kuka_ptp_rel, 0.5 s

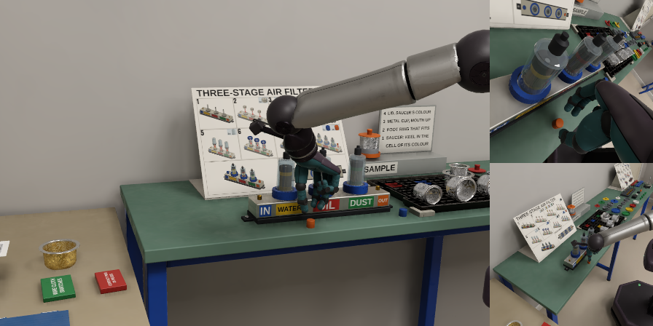R joints -72 44 -32 71 -12 85 115, 450 343 52, 0 0 -100, 37 -93 0, 28, tips 15 25 124, 24 68 125, 6 69 125, -10 40 66, -22 39 60. Torso joints 585. Base. Camera -502 948 409, 88 -41 -23, -42 -91 2

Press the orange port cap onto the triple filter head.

PTP_REL {A1 0.14, A2 2.20, A3 0.57, A4 1.66, A5 0.71, A6 -3.34, A7 1.49}
GRIP(21.0)
SET_thumb({thumb_x -0.1, thumb_y 5.3, thumb_z -0.8})
SET_index({index_x 0.0, index_y -2.2, index_z 0.0})
SET_middle({middle_x 0.0, middle_y -4.9, middle_z -0.8})
SET_little({little_x 1.0, little_y -0.4, little_z -0.1})
